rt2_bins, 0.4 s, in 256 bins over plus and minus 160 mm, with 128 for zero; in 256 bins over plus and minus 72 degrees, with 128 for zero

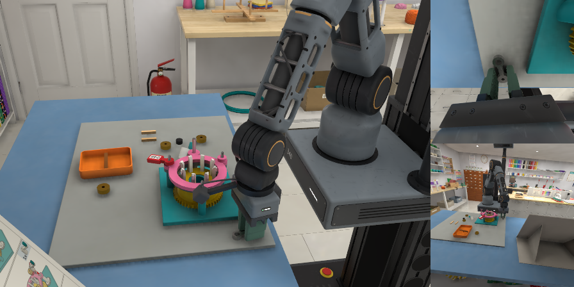R 350 224 24, 0 0 -100, 19 -98 0, 20. Base. Camera 529 799 573, -15 -84 -52, -99 16 3

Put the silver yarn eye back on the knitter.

0 128 128 132 128 128 128 255 128 128 128
